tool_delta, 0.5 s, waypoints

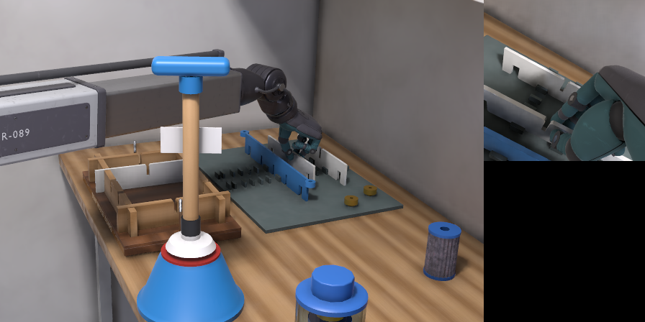R 129 625 1623, -10 97 24, 91 0 41, 0, tips 15 39 121, 23 54 121, 6 55 122, -8 30 73, -17 31 64. Base. Camera 683, 1 37 93, 100 -2 0

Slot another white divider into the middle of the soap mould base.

R518467421495500521499t501514494i499494498m499494497r500498493l500499495 B500500500
